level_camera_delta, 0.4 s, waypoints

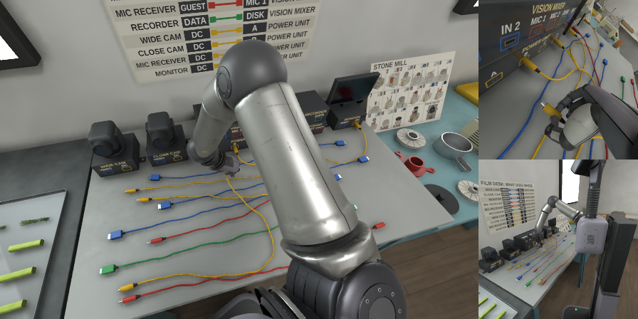R -46 596 413, -24 96 15, 96 20 21, 1, tips 15 29 90, 16 47 92, 5 37 53, -8 35 47. Base. Head -35 52. Camera 630, 0 79 61, 100 0 0

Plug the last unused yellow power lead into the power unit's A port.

R487505507500496502499t503522486i505479483m500500500r500500500 B500500500 E501500
